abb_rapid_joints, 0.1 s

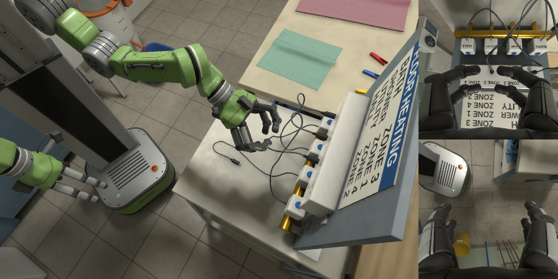R joints -24 -25 68 76 131 144 126, 420 -9 207, 6 17 -98, 90 41 13, 126, tips 18 -74 147, 18 74 147, -18 74 147, -18 -74 147. L joints 22 0 39 74 21 -69 -73, 669 421 242, 75 26 -61, -33 94 0, 25, tips 19 21 130, 18 -20 131, -18 -19 130, -18 19 130. Torso joints 787. Camera 806 189 748, -41 22 -89, 63 77 -10
T_ROB_R: MoveAbsJ [-24.3,-25.3,67.8,75.8,130.9,144.0,125.5], vmax, fine, tool0;
T_ROB_R: g_MoveTo 126.1;
T_ROB_R: Set_thumb [18.4,-73.8,146.7];
T_ROB_R: Set_index [18.4,73.7,146.7];
T_ROB_R: Set_middle [-18.4,73.7,146.7];
T_ROB_R: Set_ring [-18.4,-73.7,146.7];
T_ROB_L: MoveAbsJ [21.5,-0.5,38.8,73.5,21.1,-69.4,-73.0], vmax, fine, tool0;
T_ROB_L: g_MoveTo 24.9;
T_ROB_L: Set_thumb [18.7,20.5,130.2];
T_ROB_L: Set_index [18.4,-20.4,131.0];
T_ROB_L: Set_middle [-18.4,-19.4,130.4];
T_ROB_L: Set_ring [-18.4,19.4,130.5];
Set_torso [787.0];

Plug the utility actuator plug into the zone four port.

T_ROB_R: MoveAbsJ [-24.2,-25.2,67.7,75.8,131.0,143.9,125.6], vmax, fine, tool0;
T_ROB_L: MoveAbsJ [21.3,-8.3,38.7,78.7,21.0,-67.5,-74.7], vmax, fine, tool0;
T_ROB_L: g_MoveTo 25.5;
T_ROB_L: Set_thumb [18.7,20.4,130.2];
T_ROB_L: Set_index [18.4,-21.2,131.0];
T_ROB_L: Set_middle [-18.4,-19.1,129.8];
T_ROB_L: Set_ring [-18.4,18.8,130.4];
